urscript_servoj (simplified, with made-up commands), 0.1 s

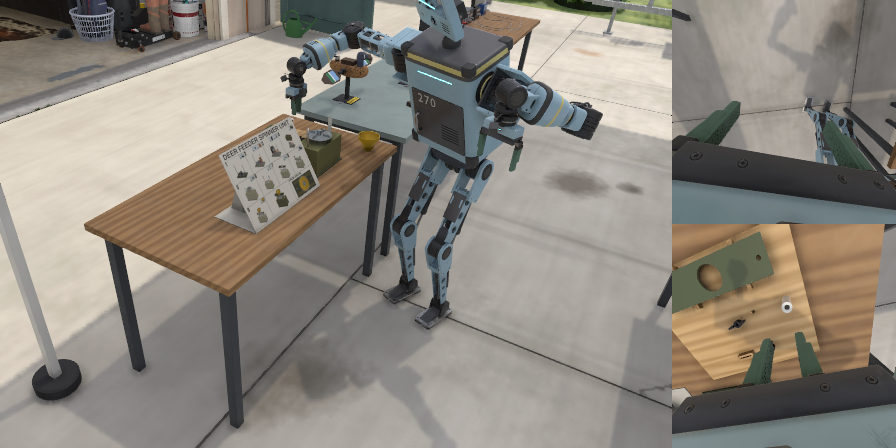R joints 87 99 -91 92 -87 68 62, 300 -651 128, 0 1 -100, -94 -35 0, 30. L joints 138 82 -96 107 -79 111 -154, 379 476 381, 0 0 -100, 0 -100 0, 110. Torso joints 465. Base. Camera 1758 1307 1134, -55 -62 -55, -77 64 5
right: servoj([1.5180, 1.7259, -1.5802, 1.6046, -1.5144, 1.1841, 1.0791])
right: rq_move(186)
left: servoj([2.4003, 1.4298, -1.6705, 1.8621, -1.3831, 1.9293, -2.6811])
left: rq_move(0)
set_torso([0.465])
set_base([0.000, 0.000, 0.0000])

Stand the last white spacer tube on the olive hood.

right: servoj([1.4948, 1.6938, -1.5966, 1.4802, -1.4693, 1.1510, 1.1131])
left: servoj([2.4003, 1.4304, -1.6707, 1.8620, -1.3835, 1.9295, -2.6820])
set_base([0.000, 0.000, -0.0001])
